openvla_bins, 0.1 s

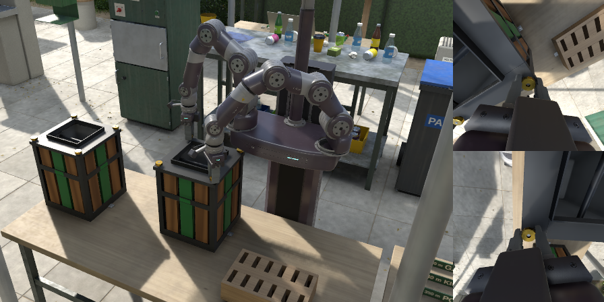R -164 -70 1956, -2 86 52, -18 50 -84, 28. L -48 100 1676, -2 86 51, 35 49 -80, 28. Base. Camera 1323, 2 -86 -51

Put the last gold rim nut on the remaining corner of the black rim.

128 128 128 128 128 128 1 128 128 128 128 128 128 51 128 128 128
